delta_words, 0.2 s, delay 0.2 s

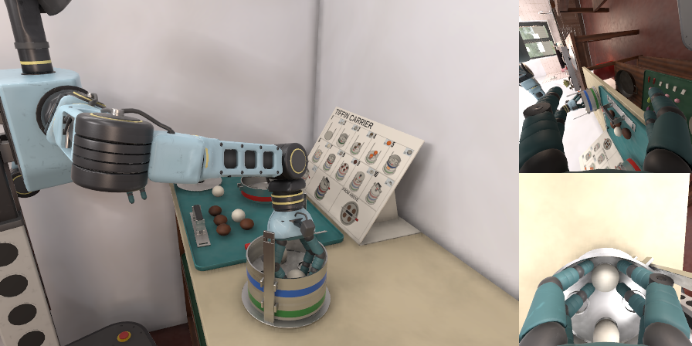R 63 441 556, 10 96 -28, -95 0 -33, 31, tips 18 -23 131, 19 23 131, -19 23 131, -19 -23 131. L -373 416 944, 38 42 -82, -1 89 45, 112, tips 19 66 131, 19 -66 131, -19 -66 131, -19 66 131. Base. Camera 523, 0 38 93, 100 1 0

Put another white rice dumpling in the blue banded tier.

R left 6 up 40 away 5 open 1t500500500i500499500m500500500r500500500 L right 0 tipaway 0m500500500
